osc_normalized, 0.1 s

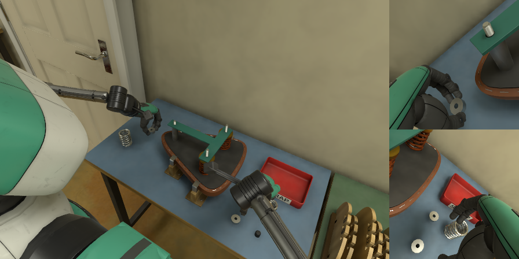R 425 -266 915, 0 -1 -100, 100 -4 0, 60, tips 15 9 124, 24 84 125, 7 84 125, -10 40 66, -21 39 59. L 524 159 882, 0 0 -100, -100 4 0, 20, tips 15 -29 124, 24 -64 125, 7 -64 125, -10 -41 57, -22 -42 51. Base. Camera 36 -315 1514, 63 37 -69, 53 -85 2

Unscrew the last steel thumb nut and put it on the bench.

[0.000, 0.000, 0.000, 0.000, 0.000, 0.000, -0.26, 0.000, 0.000, 0.000, 0.000, 0.000, 0.000, 0.000, 0.000, 0.000, 0.000, 0.000, 0.000, 0.000, 0.000, 0.000, -0.001, 0.016, -0.086, 0.000, -0.003, 0.020, 0.89, 0.000, 0.006, 0.000, 0.000, 0.000, 0.000, 0.000, 0.000, 0.000, 0.003, -0.011, -0.005, 0.000, 0.000, 0.000, 0.000, 0.000, 0.000]
